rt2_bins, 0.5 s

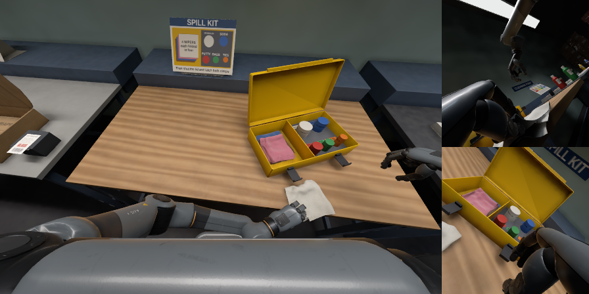R 346 -600 189, -1 0 -100, 95 31 -1, 31, tips 17 23 124, 26 71 125, 6 71 125, -13 40 67. L 246 -318 27, 39 -73 -56, -26 49 -83, 0, tips 16 -38 125, 24 -52 125, 6 -51 126, -13 -40 66. Base. Head 0 55. Camera 122 0 655, 57 0 -82, 0 -100 0

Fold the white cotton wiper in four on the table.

0 128 128 128 128 128 128 172 128 128 128 128 128 128 128 128 128 128 128 128 129 127 133 128 128 128 255 129 121 125 128 131 126 128 131 126 128 128 124 128 128 128 128 128
